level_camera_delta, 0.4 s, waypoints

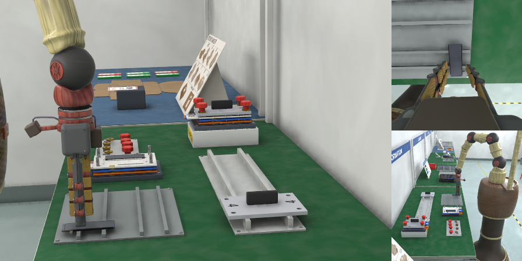R -233 427 1199, -1 100 0, 14 0 -99, 50. Base. Camera 1277, -1 22 97, 100 2 0

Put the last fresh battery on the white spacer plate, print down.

R498517502500501500500 B500500500
